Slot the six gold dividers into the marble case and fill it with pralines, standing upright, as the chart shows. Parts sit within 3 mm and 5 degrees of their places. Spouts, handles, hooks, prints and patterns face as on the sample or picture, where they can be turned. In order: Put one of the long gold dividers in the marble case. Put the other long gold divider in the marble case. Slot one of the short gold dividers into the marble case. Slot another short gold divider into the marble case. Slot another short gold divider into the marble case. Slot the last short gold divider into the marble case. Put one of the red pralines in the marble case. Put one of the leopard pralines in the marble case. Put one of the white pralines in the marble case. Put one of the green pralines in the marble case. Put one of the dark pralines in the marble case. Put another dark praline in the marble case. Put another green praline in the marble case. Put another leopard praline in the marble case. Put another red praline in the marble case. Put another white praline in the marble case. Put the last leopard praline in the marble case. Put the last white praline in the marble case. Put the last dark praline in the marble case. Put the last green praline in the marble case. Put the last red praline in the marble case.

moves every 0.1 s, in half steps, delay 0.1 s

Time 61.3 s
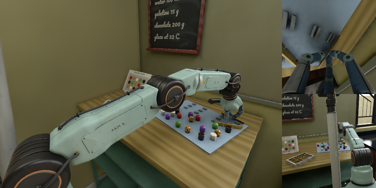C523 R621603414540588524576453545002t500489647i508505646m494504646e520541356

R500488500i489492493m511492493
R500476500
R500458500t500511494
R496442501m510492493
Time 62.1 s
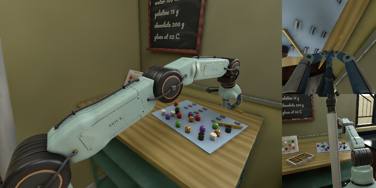C523 R614587416539589524578455543001t500490646i507504646m494504646e516530356

R398484528501514512500i490491493m510491493
R396492529501514512500
R399496527499514513500
R400498529499514513500
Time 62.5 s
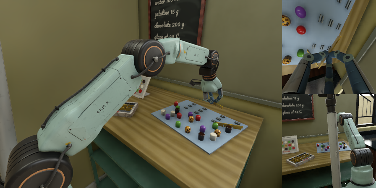C523 R592583422534592520586461534000t500490646i507504646m494504646e502511357

R399500530499514513500
R396500529499516513500
R398500528499516513500
R400500529499514513500i491491494m509491493
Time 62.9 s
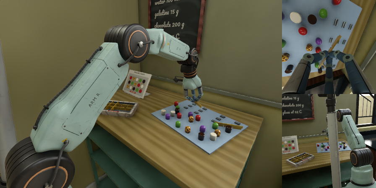C523 R566582429527595516593470522000t500490646i507504646m494504646e489500358

R399500530501514512500
R398500528501516512500
R398500528498516511500
R400500529498514511500
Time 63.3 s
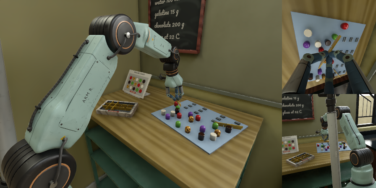C523 R546582434522597513596476513000t500490646i507504646m494504646e482496359

R397500531498514511500
R398500528498516511500
R398500528498516511500
R396500529496516512500
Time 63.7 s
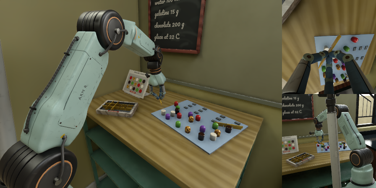C523 R524582439516598509599484502000t500490646i507504646m494504646e474494360

R400500529496514512500t500512494i492490494m508491494
R400502529498514511500
R398502528497516510500
R396504529497516510500
